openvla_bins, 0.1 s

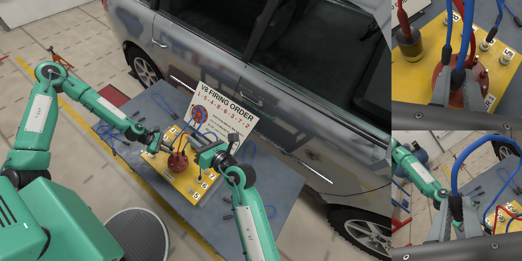R -9 26 617, -64 -49 59, 75 -27 60, 15. L -126 102 914, 75 46 48, -17 83 -53, 16. Base. Camera 1023, 6 -53 -85

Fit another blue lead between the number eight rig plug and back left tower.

145 138 138 129 129 123 1 135 128 133 128 129 128 0 128 128 128
